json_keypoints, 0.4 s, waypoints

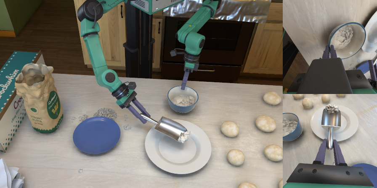R 488 -468 80, 67 29 -68, 31 -94 -10, 21. L 448 -198 74, 6 -25 -97, 63 -74 23, 4. Camera 1073 -993 966, -55 47 -69, 65 76 0
{"right": {"points": [407.0, -503.2, 161.4, 481.4, -448.4, 82.0, 494.4, -487.4, 78.0]}, "left": {"points": [441.6, -168.1, 190.0, 455.9, -206.6, 76.6, 441.0, -189.1, 71.3]}}

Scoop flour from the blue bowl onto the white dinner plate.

{"right": {"points": [408.5, -491.2, 174.6, 483.8, -447.8, 91.2, 489.1, -467.2, 88.4]}, "left": {"points": [441.1, -168.2, 189.8, 454.8, -205.7, 76.2, 442.0, -190.7, 71.5]}}
